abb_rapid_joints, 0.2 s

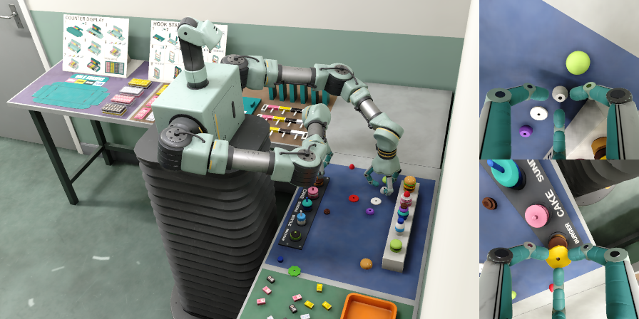R joints 74 -14 -95 88 -140 107 131, 341 183 65, 0 0 -100, -48 88 0, 31, tips 0 -26 133, 20 11 132, -20 11 133. L joints 76 30 -95 75 -125 90 75, 572 205 19, 0 0 -100, 57 82 0, 36, tips 0 26 132, 22 -13 133, -22 -13 133. Torso joints 391. Base. Camera 732 -1162 1262, -36 69 -62, 92 37 -11
T_ROB_R: MoveAbsJ [74.2,-14.4,-95.1,88.2,-139.5,107.1,130.9], vmax, fine, tool0;
T_ROB_R: g_MoveTo 31.4;
T_ROB_R: Set_thumb [0.0,-25.5,132.8];
T_ROB_R: Set_index [19.7,11.5,132.5];
T_ROB_R: Set_middle [-20.1,10.8,132.9];
T_ROB_L: MoveAbsJ [76.2,30.3,-95.3,74.7,-125.3,89.6,74.9], vmax, fine, tool0;
T_ROB_L: g_MoveTo 35.8;
T_ROB_L: Set_thumb [0.0,26.4,132.3];
T_ROB_L: Set_index [22.1,-13.0,132.5];
T_ROB_L: Set_middle [-22.4,-12.6,132.8];
Set_torso [390.8];
Set_base [0.0,0.0,0.0];

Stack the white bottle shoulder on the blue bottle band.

T_ROB_R: MoveAbsJ [72.6,-14.3,-96.0,87.3,-140.6,105.9,131.6], vmax, fine, tool0;
T_ROB_R: g_MoveTo 16.7;
T_ROB_R: Set_thumb [0.0,-12.4,124.8];
T_ROB_R: Set_index [3.2,1.0,121.0];
T_ROB_R: Set_middle [-2.0,0.9,119.9];
T_ROB_L: MoveAbsJ [74.7,29.7,-95.2,73.2,-125.6,88.1,74.8], vmax, fine, tool0;
T_ROB_L: g_MoveTo 36.2;
T_ROB_L: Set_thumb [0.0,26.5,132.2];
T_ROB_L: Set_index [22.6,-13.0,132.8];
T_ROB_L: Set_middle [-22.7,-12.7,132.9];
Set_base [0.1,0.1,0.0];
